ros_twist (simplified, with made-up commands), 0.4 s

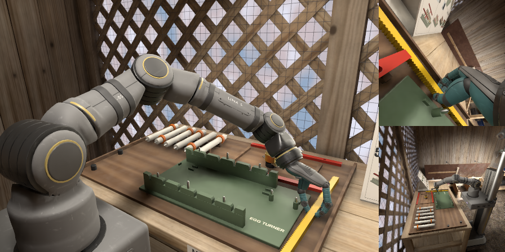R 488 -309 883, -21 -15 -97, -5 -99 16, 10, tips 12 27 104, 17 50 105, 3 51 105. Base. Camera -118 -438 1300, 74 59 -34, 61 -79 -4

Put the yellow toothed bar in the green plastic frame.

twist: {linear: {x: 0.000, y: -0.005, z: 0.047}, angular: {x: 0.00, y: 0.00, z: 0.00}}
gripper: {position: 0.000}
thumb: {thumb_x: 0.000, thumb_y: 0.000, thumb_z: 0.000}
index: {index_x: 0.000, index_y: 0.000, index_z: 0.000}
middle: {middle_x: 0.000, middle_y: 0.000, middle_z: 0.000}
cmd_vel: {linear: {x: 0.000, y: 0.000}, angular: {z: 0.000}}
